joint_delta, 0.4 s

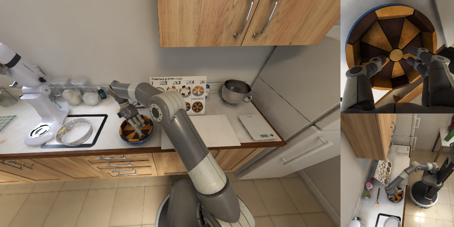R joints -44 51 18 62 -46 102 150, 440 495 53, -15 -23 -96, -50 -82 28, 56, tips 0 -42 176, 30 36 178, 0 37 178, -30 122 159. Torso joints 739. Base. Head 11 47. Camera 19 172 694, 67 13 -73, 18 -98 0

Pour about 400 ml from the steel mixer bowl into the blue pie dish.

R553388548635561328587497t500503500i500501500m500500500r500502498 T501 B500500500 E500500
